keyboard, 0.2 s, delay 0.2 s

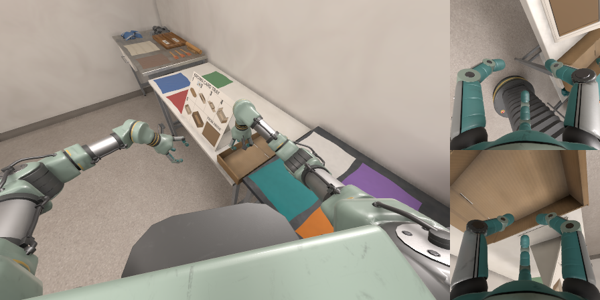R 76 592 492, 2 99 12, -91 -3 42, 44, tips 0 -30 147, 26 15 147, -26 15 147. L -223 592 450, 40 87 29, 70 -50 52, 76, tips 0 46 147, 40 -23 147, -40 -23 147. Base. Head -10 52. Camera 1500, 0 79 61, 100 0 0

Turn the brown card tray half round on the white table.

R> a9 f1 s15 i1 e7 x1
